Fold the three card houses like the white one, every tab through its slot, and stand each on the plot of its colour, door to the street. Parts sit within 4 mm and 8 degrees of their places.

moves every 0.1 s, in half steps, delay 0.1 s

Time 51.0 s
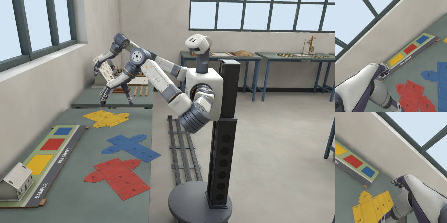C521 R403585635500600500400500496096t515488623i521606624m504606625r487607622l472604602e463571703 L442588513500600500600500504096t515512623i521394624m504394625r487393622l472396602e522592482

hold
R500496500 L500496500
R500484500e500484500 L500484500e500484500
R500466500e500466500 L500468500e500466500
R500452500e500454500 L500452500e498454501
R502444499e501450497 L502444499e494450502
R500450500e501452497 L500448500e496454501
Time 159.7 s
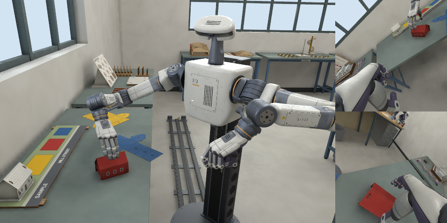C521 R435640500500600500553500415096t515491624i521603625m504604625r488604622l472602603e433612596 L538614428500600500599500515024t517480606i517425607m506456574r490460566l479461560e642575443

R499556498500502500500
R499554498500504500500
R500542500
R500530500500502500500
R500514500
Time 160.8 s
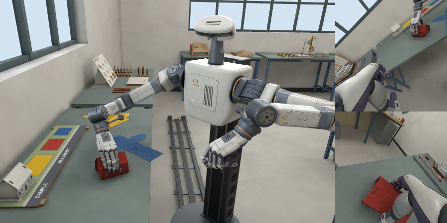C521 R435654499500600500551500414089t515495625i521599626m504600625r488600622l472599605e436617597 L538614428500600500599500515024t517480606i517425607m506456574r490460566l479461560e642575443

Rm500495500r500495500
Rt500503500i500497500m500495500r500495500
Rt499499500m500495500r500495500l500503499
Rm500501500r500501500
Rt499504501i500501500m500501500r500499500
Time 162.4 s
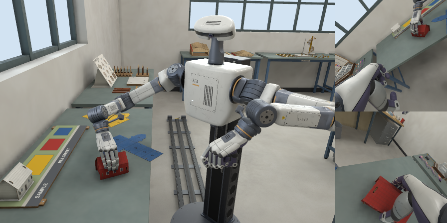C521 R435653499500600500551500414080t516499625i521595626m504594625r487594621l473596607e436617597 L538614428500600500599500515024t517480606i517425607m506456574r490460566l479461560e642575443

R492448507500512500500l500501499
R475454519500522500500
R460472531500532500500l500497502e495476544
R450486539500538500500
R448494540500540500500
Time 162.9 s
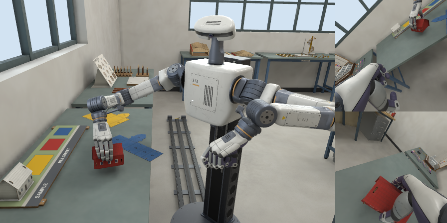C521 R429643504500600500535500406080t516499625i521595626m504594625r487594621l472595607e434612602 L538614428499600500599501515024t517480606i517425607m506456574r490460566l479461560e642575443

R450498539500538500500
R448500540500538500500
R448498538500538500500
R448500540500540500500
R448500540500540500500
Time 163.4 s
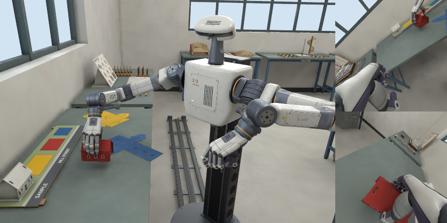C521 R416643514500600500501500400080t516499625i521595626m504594625r487594621l472592608e435608614 L538614428499600500599501515024t517480606i517425607m506456574r490460566l479461560e642575443

R450500539500538500500
R450500539500538500500
R450498539501538502500
R448500540501538502500
R448500538500538500500
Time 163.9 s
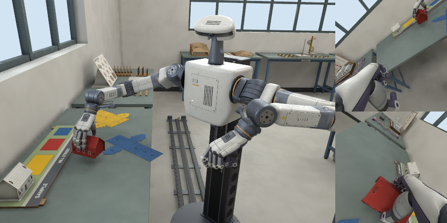C521 R402643524500600500466500406080t516499625i521595626m504594625r487594621l472592608e437604623 L538614428500600500599501515024t517480606i517425607m506456574r490460566l479461560e642575443

R448500540500538500500
R448500540500540500500
R448500540500538500500t498511501i500496501
R448500540503538501500
R448500540503540501500
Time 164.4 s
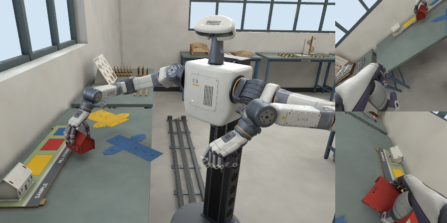C521 R389643534500600500436500423080t516499625i521595626m504594625r487594621l472592608e438601628 L538614428500600500599501515024t517480606i517425607m506456574r490460566l479461560e642575443

R450500537500538500500
R450498539500538500500
R448500540500538500500
R448500540501538502500
R448500540501540502500e495498493
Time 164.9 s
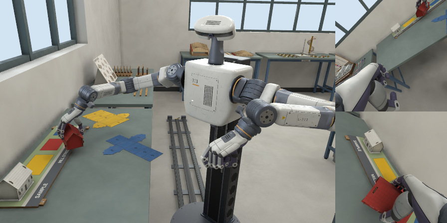C521 R376643544501600500414500450080t515499625i521595626m504594625r487594621l472592608e439601629 L538614428500600500599501515024t517480606i517425607m506456574r490460566l479461560e642575443

R450498537500538500500t500511501r501496501e494500489
R448500538500538500500e492502484
R446502534500538500500
R446504532503538501500r500497500
R442506527503528501500
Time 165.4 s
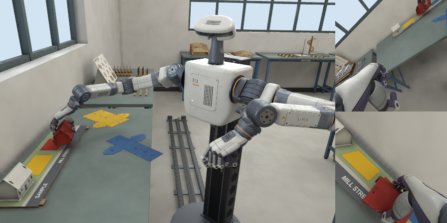C521 R363643553500600499402500478080t515499625i521595626m504594625r488594622l472592608e437601625 L538614428500600500599501515024t517480606i517425607m506456574r490460566l479461560e642574443

R442508521500516500500
R445512511500508500500
R451512505
R461512499
R472508499
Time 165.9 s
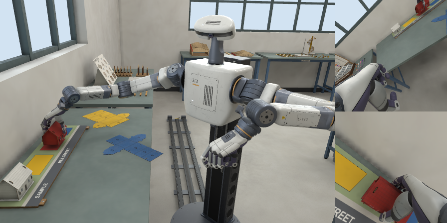C521 R348645558501600500400501493080t515499625i521595626m504594625r488594622l472592608e434604616 L538614428500600500599500515024t517480606i517425607m506456574r490460566l479461560e642574443

R485504499
hold
hold
hold
R500508500499500503500
R500516500
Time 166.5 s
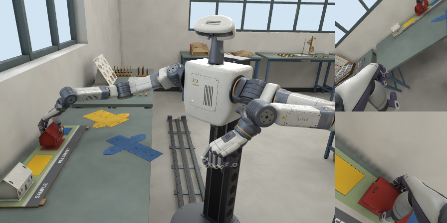C521 R345646557500600500400500493080t515499625i521595626m504594625r488594622l472592608e433604613 L538614428500600500599500515024t517480606i517425607m506456574r490460566l479461560e642574443

R503520501497500503500
R503518501
R501514502
R500512500
Rt501510501
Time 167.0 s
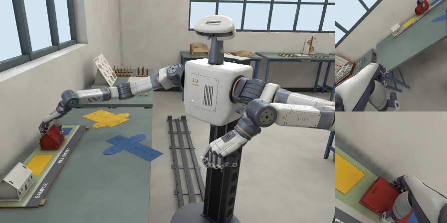C521 R345650558498600498400498493080t515499625i521595626m504594625r488594622l472592608e434606614 L538614428500600500599500515024t517480606i517425607m506456574r490460566l479461560e642574443

R500504500
R500502500
hold
hold
hold
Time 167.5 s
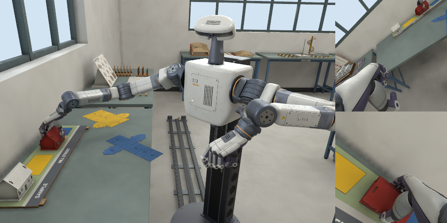C521 R345652558498600499400498493080t517499625i521595626m504594625r488593621l472592608e434606614 L538614428500600500599500515024t517480606i517425607m506456574r490460566l479461560e642574443

R497498499500498500500t499511500
hold
R497500499500498500500
R500502500
R500502500
hold
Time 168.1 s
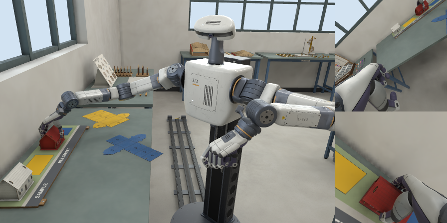C521 R345652557498600499400498492080t517500624i521595626m504594625r488593621l472592608e434606614 L538614428500600500599500515024t517480606i517425607m506456574r490460566l479461560e642574443

hold
Rt499505501i500498500m500498500r500498500
R500502500t501500500i500499500m500499500r500500501
Rt500498500i500502500m500502500r500502500l500502499
Rt500496500i500501501m500505500r500505500l500504498
Rt499489499i500507499m500512500r500512500l500512494
R502498499i500508498r500511500l500510495
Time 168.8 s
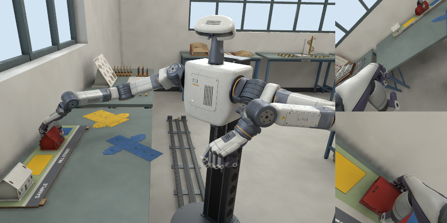C521 R345652557498600499400498492085t517497624i521597626m504596625r487596622l472594607e434606614 L538614428500600500599500515024t517480606i517425607m506456574r490460566l479461560e642574443

R502496499t499494499l500506497
R502494499i500504499l500502499
R500490500
R500480500i500501500
R501462502
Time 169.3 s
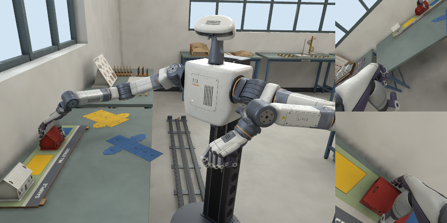C521 R345651557498600499400498492096t515487623i521605624m504606625r487606622l472604602e434606614 L538614428500600500599500515024t517480606i517425607m506456574r490460566l479461560e642574443

R501446502
R500438500
R499440498
R500452500
R500466500
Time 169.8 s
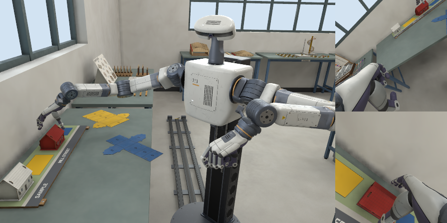C521 R345638557498600499400498492096t515487623i521605624m504607625r487606622l472604602e433602615 L538614428500600500599500515024t517480606i517425607m506456574r490460566l479461560e642574443

R500484500
hold
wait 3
Rm500499500
Ri498501500m500482499r500492501l500499501
Ri496501499m500456487r500462496l501483506
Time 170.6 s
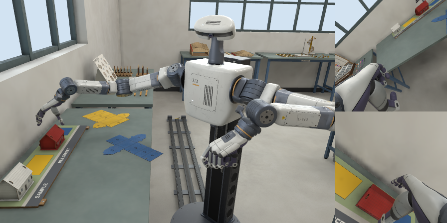C521 R345633557498600499400498492096t515487623i521605624m504606625r487606622l472604602e432601614 L538614428500600500599500515024t517480606i517425607m506456574r490460566l479461560e642574443

Ri495500499m502443463r502437470l505450500
Rm502459455r503446450l508437473
Rm502481467r502473454l505455450
Rr501495475l502486460
Rm500498493
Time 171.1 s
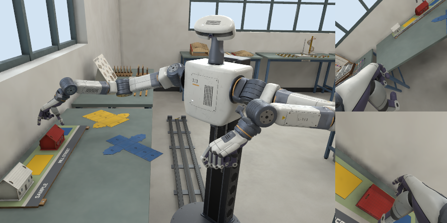C521 R345634557498600499400498492072t515488623i516605623m506545582r490540577l479538580e432601614 L538614428500600500599500515024t517480606i517425607m506456574r490460566l479461560e642574443

Rl501500497
R502498499t499505501i499490502r500501496l500500497 L499500503t499502500i499498500
R517494494500498500500t499512501i499481496l500500497 L489506517502504499500
R534488488t500512501i500483495e506492523 L477514536502508499500
R555482481500496500500t500511499i500485486 L465524557500510500500t500501500
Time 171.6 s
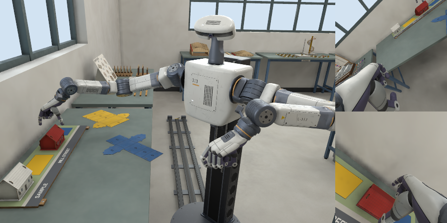C521 R347633557498600499400498491061t515493624i515595625m506543575r490540567l479539561e433601615 L537614429500600500599500514026t516482606i516424607m506456574r490460566l479461560e642574443

R568478476500496500500t500510493i501488486 L455528571498510501500
R575478473500496500500t500513486i501489490 L452532579500510500500
R575478473500496500500t501511484i502490496 L451532577500510500500
R577484471500496500500t501512488i501488499 L449532578500510500500
R577486471500496500500t501511494i501488500 L449532578501510502500
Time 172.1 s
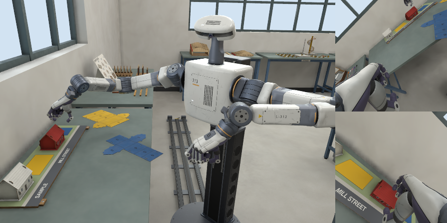C521 R364628551497600499401497488030t516513612i516573608m506543575r490540566l478539560e435599622 L526621447500600500600500505027t516482606i516424607m506456574r490460566l479461560e631567435

R578494470500496500500t501510498i501495500 L450530579501510502500
R579496472499494498500t501510500i500496500 L450530579500510500500
R579500472t501507500i500498500 L452532579500510500500
R577500473500496500500t501506500i500499500 L451532577501510502500e391492475
R578500470500496500500t500498499i501496499m500501499r500500499l500500499 L451532577501510502500e385498481
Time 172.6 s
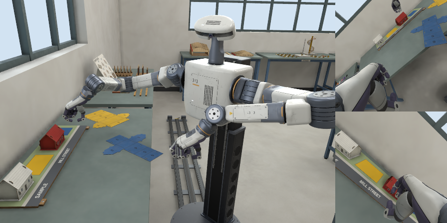C521 R384626544497600498401497485009t517528607i518563608m506543574r490540566l478539560e436599625 L513630467501600500600499496027t516482606i516424607m506456574r490460566l479461560e607561426

R578500470500496500500t500499500i500499500m500501500r500499500 L451530577500510500500
R578502470501496497500t500502500r500499500 L449532578500510500500
R578504470501494497500r500500501l501500500e495512480 L449532578500510500500
R575510473t500500499i500499499r500501500 L451532577501510502500
R575520473500496500500t500502499i500496498m500500499r500501499l501500499 L451530577501512502500
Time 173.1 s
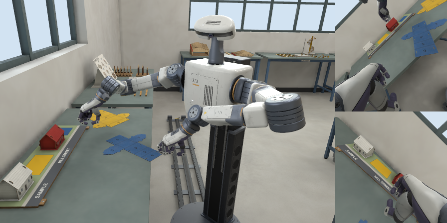C521 R404626536497600499402497481007t517531607i518562608m506544574r490540566l478539559e436602622 L500638487501600500599499487027t516482606i516424607m506456574r490460566l479461560e576564424

R573532474500496500500t500501500i500498499m501500500r500500499l500500501 L452532579501512502500e395532527
R569542473500496500500t500503499i500497499m500500499r500500499l500500499 L452532579500510500500e396530535
R563550475500496500500t500501501i500502501m500500501r500500501l500500501 L449532578500510500500e403532539
R558552479500496500500 L450530575500510500500e410532545
R555550481500496500500e506520492 L455528571501510502500e421530545
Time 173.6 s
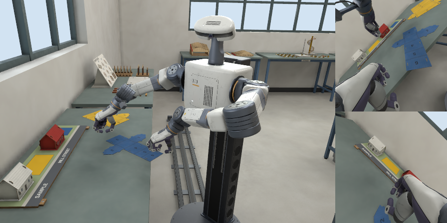C521 R422635529496600499403496478003t517533606i518559607m506543573r490540565l479539559e437610615 L487646507500600500597500477027t516482606i516424607m506456574r490460566l479461560e549572431

R551544482500496500500e510528481 L461526565501510502500
R540534486500496500500 L469520549500510500500
R530526489502496499500 L479514535500510500500
R514512493 L487506517
R506504498500498500500
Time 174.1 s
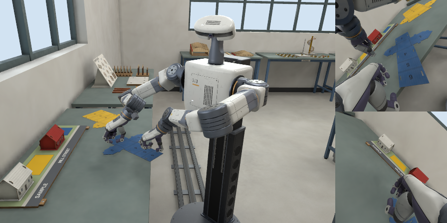C521 R434645526496600499403496474004t517533607i518561608m506543574r490540566l479539560e439617611 L478652522500600500595500469027t516482606i516424607m506456574r490460566l479461560e533577441

R500500500 L500500500
hold
hold
B499499496
B497496484
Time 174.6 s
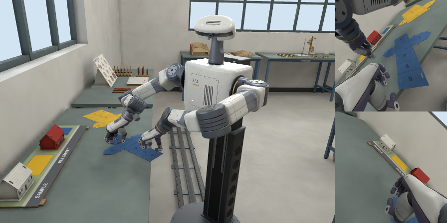C521 R435646525496600499404496473004t517533607i518561608m506543574r490540566l479539560e439617611 L477652523500600500595500468027t516482606i516424607m506456574r490460566l479461560e532578442

B494493466
B491489451
B489486439
B489485433
B490484433
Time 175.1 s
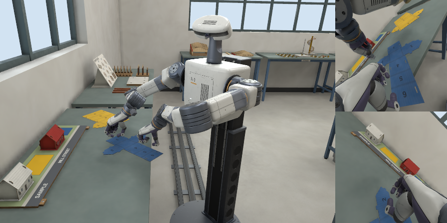C521 R431646548496600499401496487004t517533607i518561608m506543574r490540566l479539560e447617632 L472652540500600500590500456027t516482606i516424607m506456574r490460566l479461560e517578452

B491485439
B493487449
B496491465
B498496483
hold
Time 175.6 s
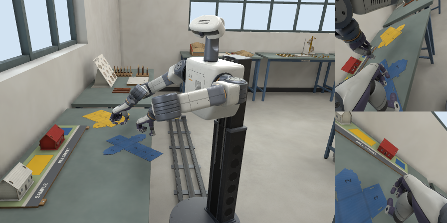C521 R429646584496600500400496507004t517533607i518561608m506543574r490540566l479539560e463617663 L469652567500600500579500438027t516482606i516424607m506456574r490460566l479461560e494578472

hold
hold
hold
hold
hold
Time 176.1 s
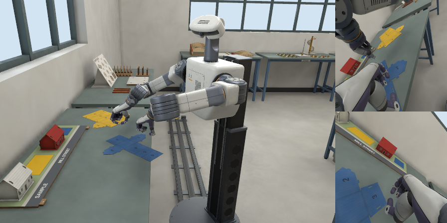C521 R430646584496600500400496508004t517533607i518561608m506543574r490540566l479539560e463617663 L469652567500600500578500438027t516482606i516424607m506456574r490460566l479461560e493578472

hold
hold
Le506526494
Le515558484
L500500500e523582481
